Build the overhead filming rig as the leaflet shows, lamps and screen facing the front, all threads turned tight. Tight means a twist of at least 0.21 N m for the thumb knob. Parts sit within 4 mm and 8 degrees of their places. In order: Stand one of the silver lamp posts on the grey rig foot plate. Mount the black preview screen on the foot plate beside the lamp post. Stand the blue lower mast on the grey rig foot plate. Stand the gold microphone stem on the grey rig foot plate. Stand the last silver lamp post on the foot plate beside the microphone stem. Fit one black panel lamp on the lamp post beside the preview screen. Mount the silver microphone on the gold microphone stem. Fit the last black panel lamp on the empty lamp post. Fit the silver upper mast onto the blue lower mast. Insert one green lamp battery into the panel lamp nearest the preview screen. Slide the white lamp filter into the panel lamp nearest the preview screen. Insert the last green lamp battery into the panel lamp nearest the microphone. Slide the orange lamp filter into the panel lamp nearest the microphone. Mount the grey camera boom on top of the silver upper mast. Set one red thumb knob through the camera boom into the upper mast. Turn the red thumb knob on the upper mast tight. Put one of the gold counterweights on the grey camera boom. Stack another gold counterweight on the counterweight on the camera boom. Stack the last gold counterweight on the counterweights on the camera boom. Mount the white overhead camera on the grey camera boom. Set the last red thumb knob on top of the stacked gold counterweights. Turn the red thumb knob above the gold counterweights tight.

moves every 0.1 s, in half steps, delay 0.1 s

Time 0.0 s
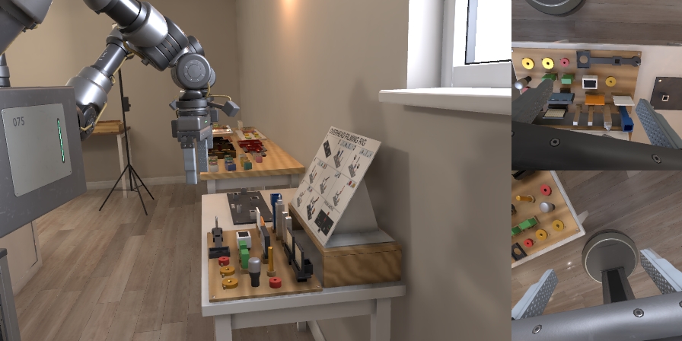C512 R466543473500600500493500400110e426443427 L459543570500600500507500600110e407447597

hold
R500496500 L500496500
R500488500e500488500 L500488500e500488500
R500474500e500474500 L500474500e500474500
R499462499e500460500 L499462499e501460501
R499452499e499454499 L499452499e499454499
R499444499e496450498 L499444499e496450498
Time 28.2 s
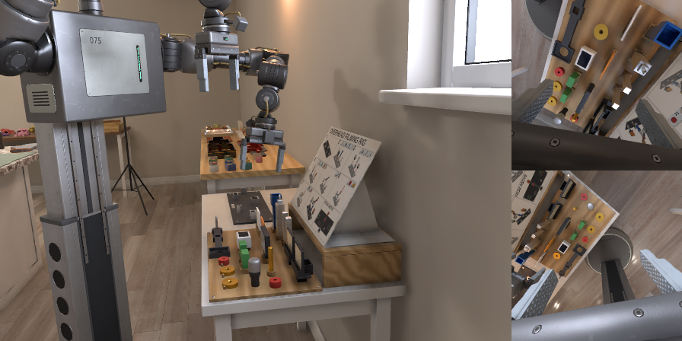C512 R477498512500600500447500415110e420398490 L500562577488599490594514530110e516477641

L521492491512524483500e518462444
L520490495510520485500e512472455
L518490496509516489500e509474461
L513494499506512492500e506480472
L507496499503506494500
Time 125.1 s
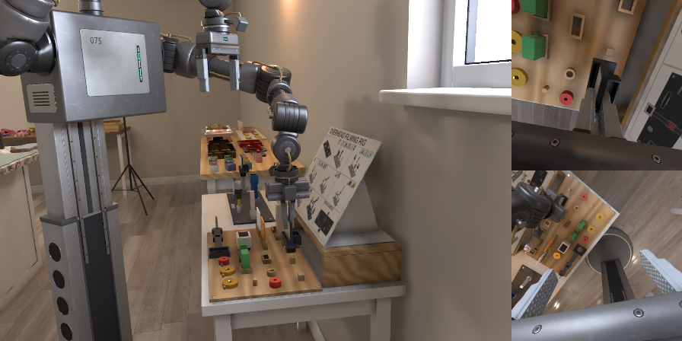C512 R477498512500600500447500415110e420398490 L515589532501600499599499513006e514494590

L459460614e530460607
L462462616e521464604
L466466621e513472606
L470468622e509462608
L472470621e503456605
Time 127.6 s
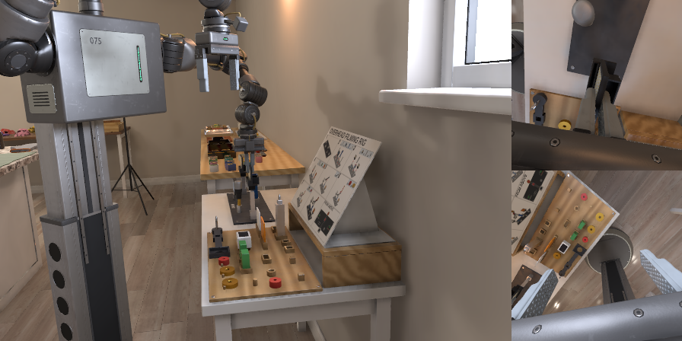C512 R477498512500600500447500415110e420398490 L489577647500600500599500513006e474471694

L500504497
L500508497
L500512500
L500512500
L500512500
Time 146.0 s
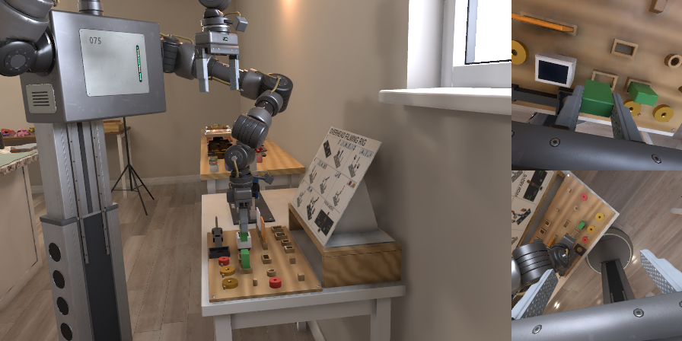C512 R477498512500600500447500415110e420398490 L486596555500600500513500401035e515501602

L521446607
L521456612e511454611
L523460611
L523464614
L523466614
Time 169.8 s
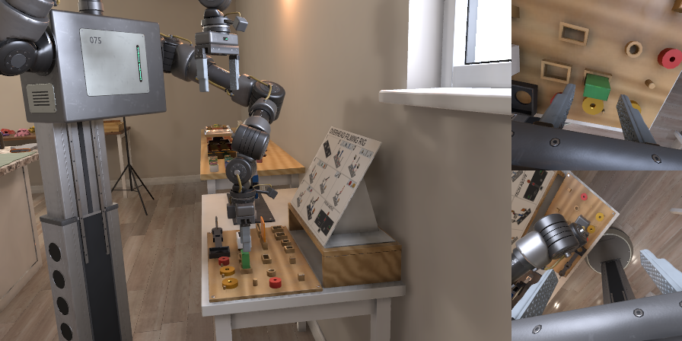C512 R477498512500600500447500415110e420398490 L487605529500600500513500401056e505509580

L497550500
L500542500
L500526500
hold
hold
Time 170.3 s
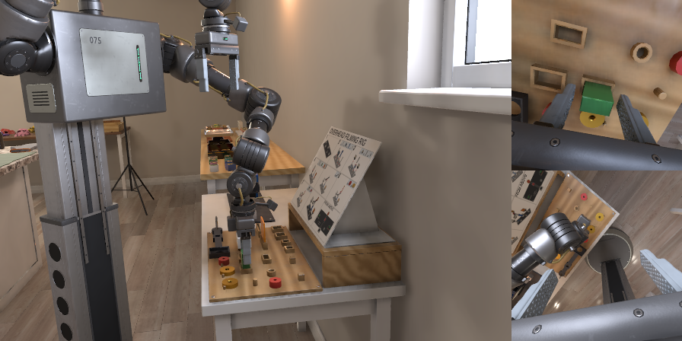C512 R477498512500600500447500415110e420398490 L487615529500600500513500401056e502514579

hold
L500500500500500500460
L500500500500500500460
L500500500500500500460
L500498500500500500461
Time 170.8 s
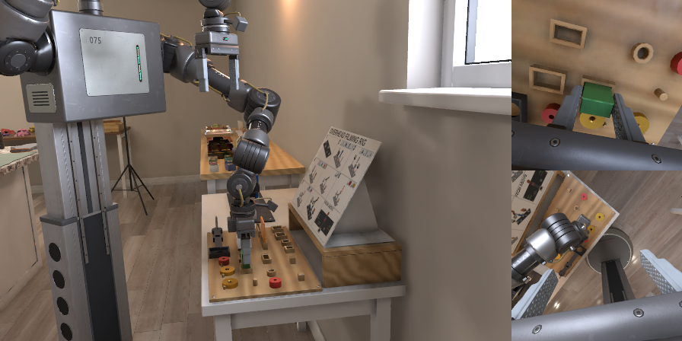C512 R477498512500600500447500415110e420398490 L487615529501600500513500401035e502514579

hold
hold
L500488500e506488497
L500466500e514476500
L500458500e517472503
L499472501
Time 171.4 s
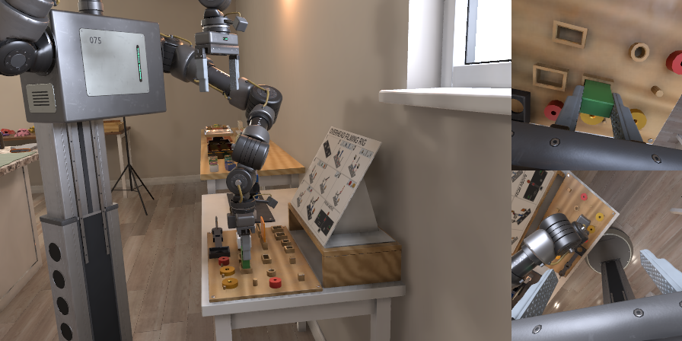C512 R477498512500600500447500415110e420398490 L487610529501600500513500401035e504510579

hold
hold
hold
L502486520
L505472545
L511458578
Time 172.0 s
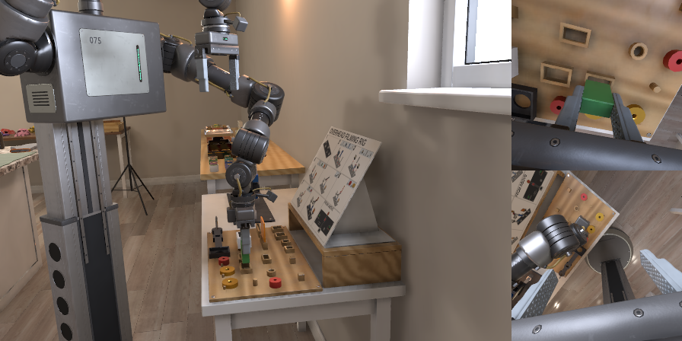C512 R477498511500600500447500415110e420398490 L487606533501600500513500401035e507508582

L512454596
L514452608
L514454611
L513456609
L513456609e520460605
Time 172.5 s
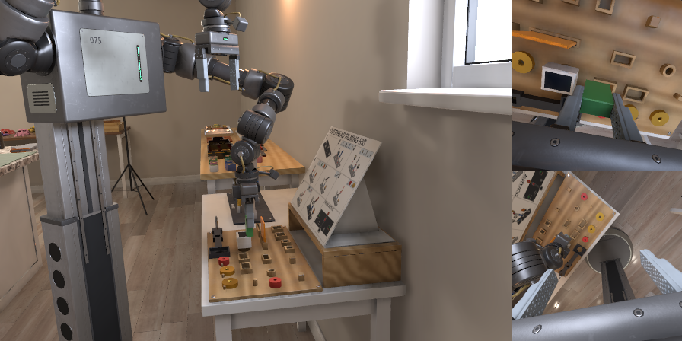C512 R477498512500600500447500415110e420398490 L490595558501600500513500401035e515501607

L514458611e513458609
L514460611e504460615
L514464611e494462619
L516464612e486460621
L516466612e476460625
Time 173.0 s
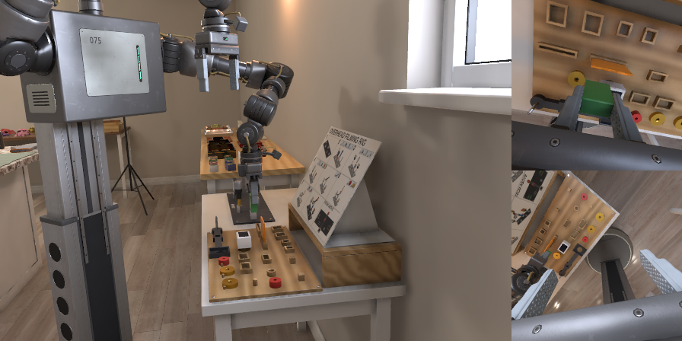C512 R477498512500600500447500415110e420398490 L494586585501600500513500401035e515491635

L516466612e466458629
L517470614e454458626
L517472614
L514474614
L511478616
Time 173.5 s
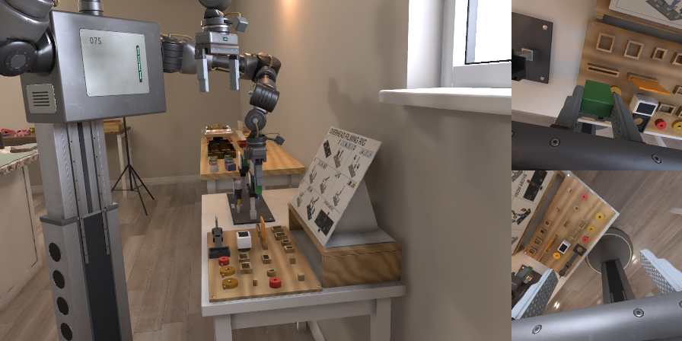C512 R477498512500600500447500415110e420398490 L498578612500600500513500401035e503481666

L507484618
L501490617
L493500614
L486510604
L485516583
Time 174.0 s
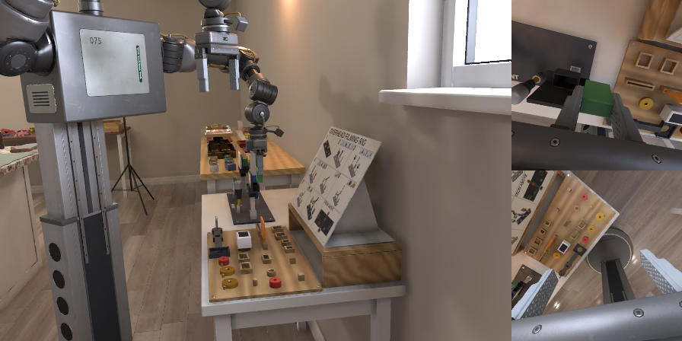C512 R477498512500600500447500415110e420398490 L497577640500600500513500401035e482473689

L490514556
L494510528
hold
hold
hold
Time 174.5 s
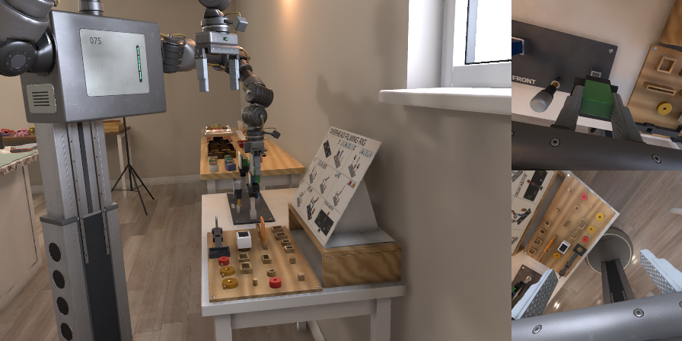C512 R477498512500600500447500415110e420398490 L495579648500600500513500401035e477471692

hold
L499500499
L494500497
L490502496500500503500
L487504495
L490508496
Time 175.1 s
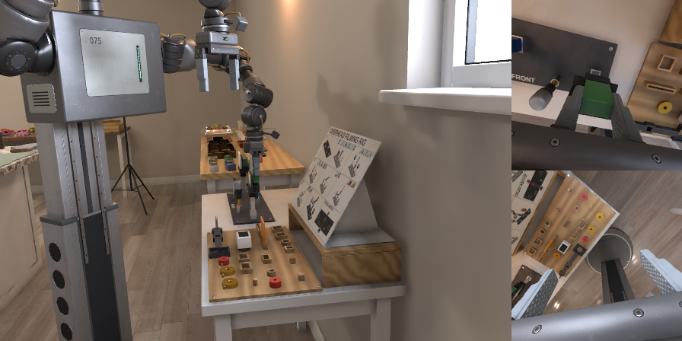C512 R477498512500600500447500415110e420398490 L494580647499600500513500401035e478472692

L496510498
L500510500
L500512500
L499512499
L499512499
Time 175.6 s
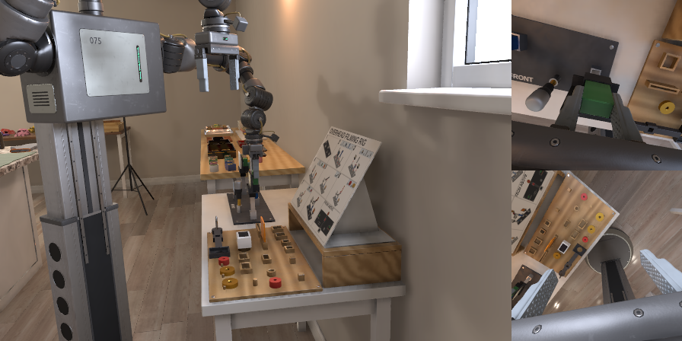C512 R477498512500600500447500415110e420398490 L494583647499600500513500401035e479473691

L499510501
L500512500
L500512500
L500512500
L499510499
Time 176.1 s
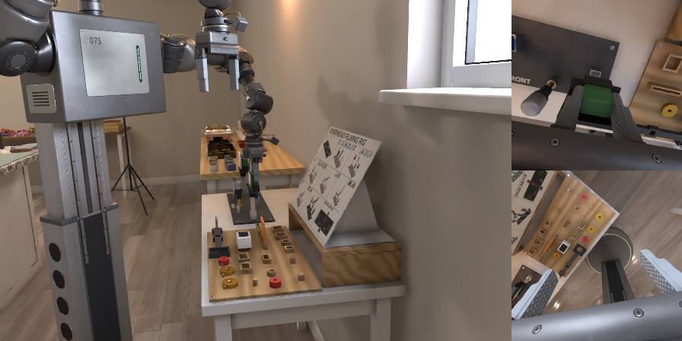C512 R477498512500600500447500415110e420398490 L494586647499600500513500401035e480474690

L499506499
hold
hold
hold
L500502500500500500513
hold
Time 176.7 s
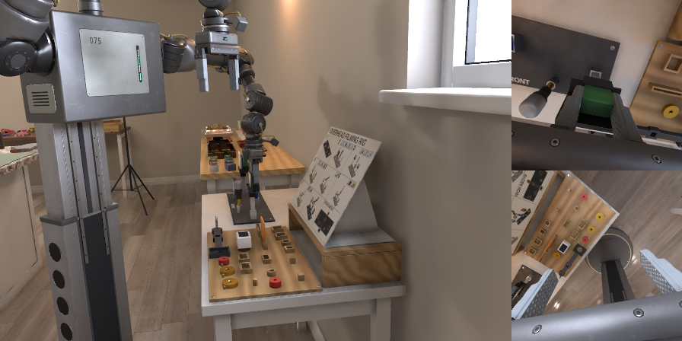C512 R477498512500600500447500415110e420398490 L494586647500600500513500401035e481474690

hold
hold
hold
L499498499
L499494499
L500472500
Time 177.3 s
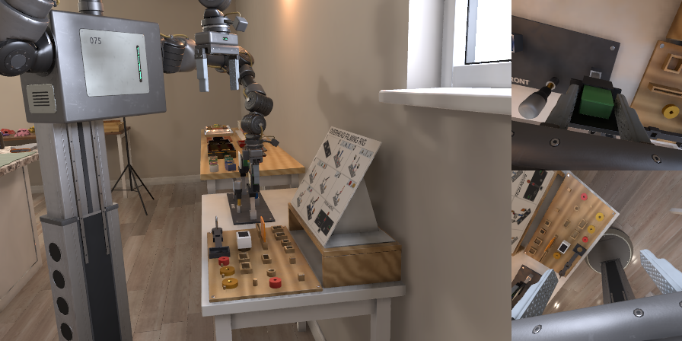C512 R477498512500600500447500415110e420398490 L493587647499600500513501401048e481474690

L501446499500498500500
L502420487500494500500
L501412475500488500500
L504430452500478500500
L509460434500468500500
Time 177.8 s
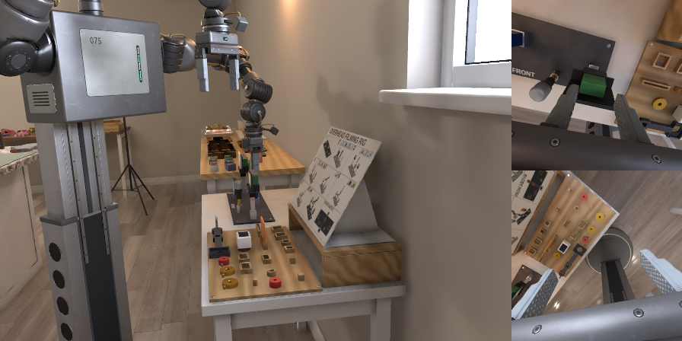C512 R477498512500600500447500415110e420398490 L494571644500600500519500402048e477470692

L512488422500462500500
L512504422501460501500
L509512428501460501500e569522442
L506514434500458500500e561518442
L504516438499458499500e554514441
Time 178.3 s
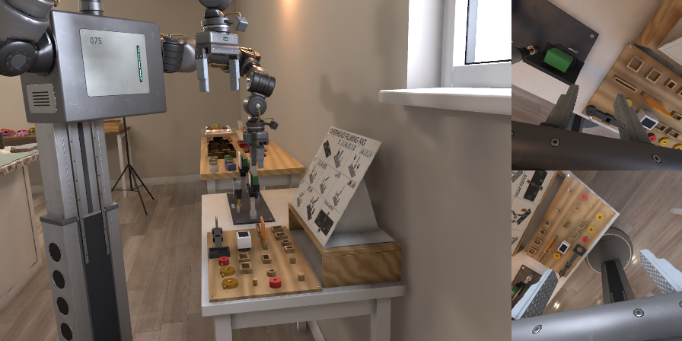C512 R477498512500600500447500415110e420398490 L496570626499600500549501413048e493476679

L502518438500460500500e552518439
L503520439500460500500e547524439
L503524442500460500500e541526442
L501528443500460500500
L500528445500460500500
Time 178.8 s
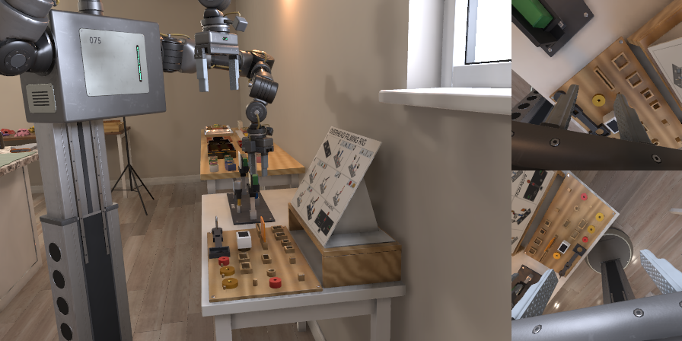C512 R477498512500600500447500415110e420398490 L497575612500600500575500434048e504481665

L499528446500460500500
L499530446500460500500
L499532446500460500500
L500534445500460500500
L501534443500460497500
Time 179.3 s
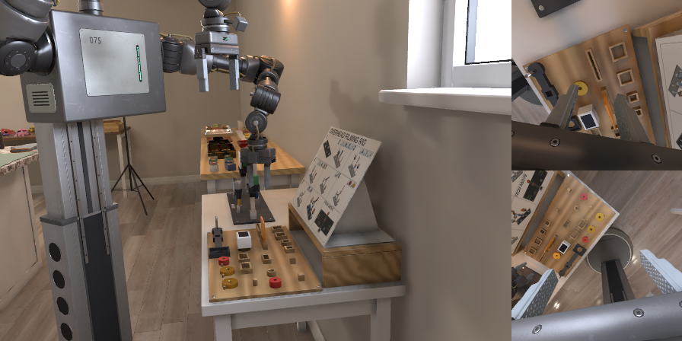C512 R477498512500600500447500415110e420398490 L497582599500600500593501463048e511488650

L503534442501460499500
L503536439500460500500
L504538438500460500500
L503540439499462499500e509530437
L504538441499466499500
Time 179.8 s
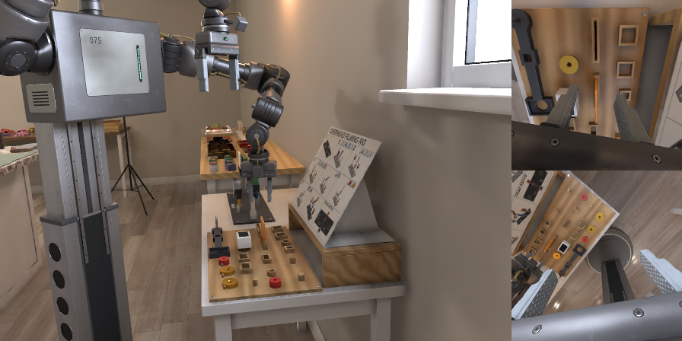C512 R477498512500600500447500415110e420398490 L498591584500600501600500496048e514497634

L504532452500472500500
L502526465500480500500
L500516480
L500506492
hold
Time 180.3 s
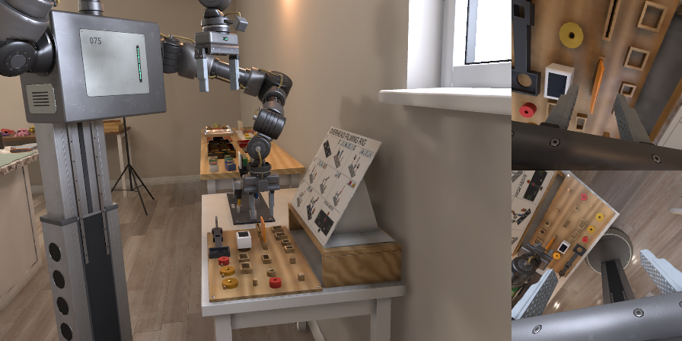C512 R477498512500600500447500415110e420398490 L499598575500600501599500514048e514501626

hold
hold
L501514499
L501530499
L500536500
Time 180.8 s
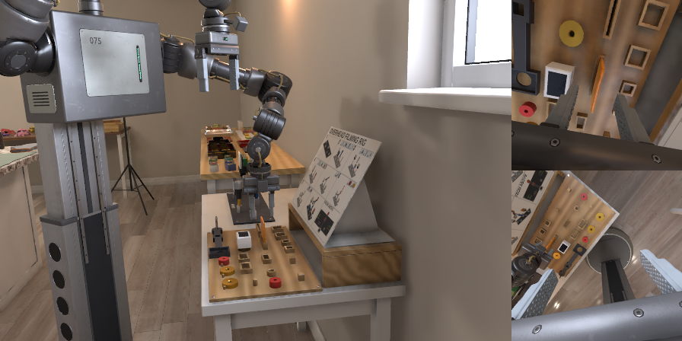C512 R477498512500600500447500415110e420398490 L499599575500600501599500514048e514502626

L500530500
L500516500
hold
L500500500
hold
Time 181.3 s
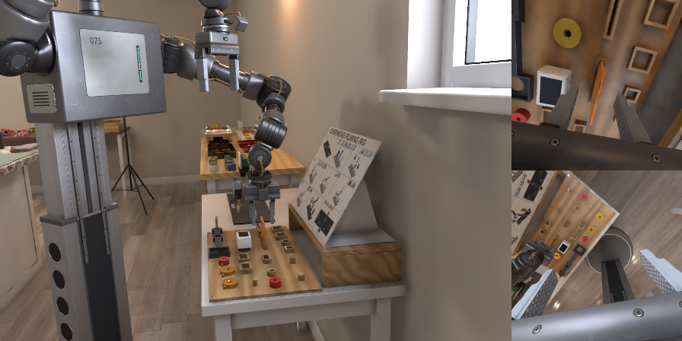C512 R477498512500600500447500415110e420398490 L499605575500600501599500513048e513505626

hold
L500500500500500500460
L500500500500500500460
L500498500500500500460
L499498499500500500470
hold
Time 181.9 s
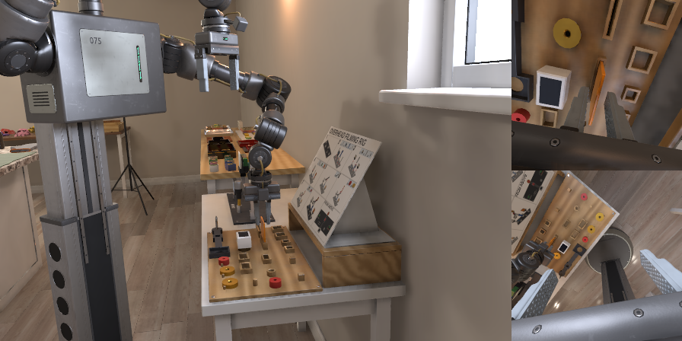C512 R477498512500600500447500415110e420398490 L499604575500600501599500513008e513505626

hold
L500484500
L500452500
L500442500
L500462500
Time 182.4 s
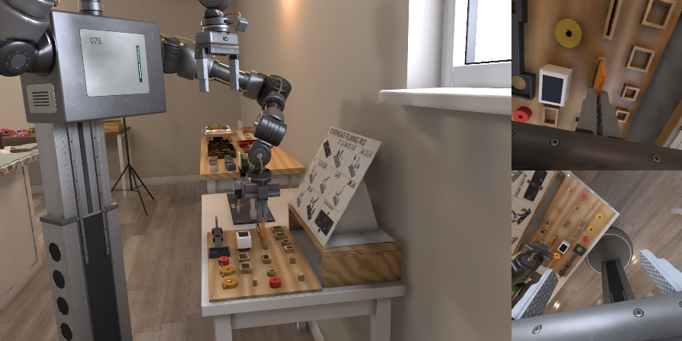C512 R477498512500600500447500415110e420398490 L499599575500600501599500513003e514501627

hold
hold
L500500500
L497498503
L491488517
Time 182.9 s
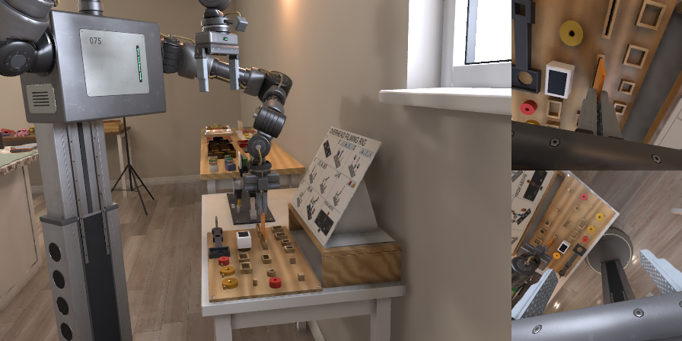C512 R477498512500600500447500415110e420398490 L499596575500600501599500513003e514500627

L483476538
L473470567
L467470590e487472585
L463474604e479470600
L465476605e470472605
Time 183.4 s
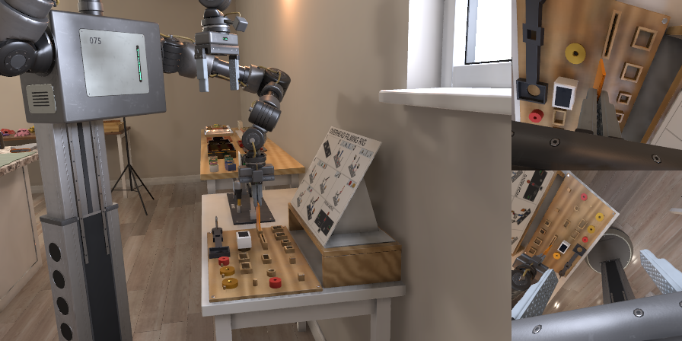C512 R477498512500600500447500415110e420398490 L494591589501600501599499513003e512495643

L465480608e460474609
L466482607e455466612
L468482608
L468482608499500501500
L469480610
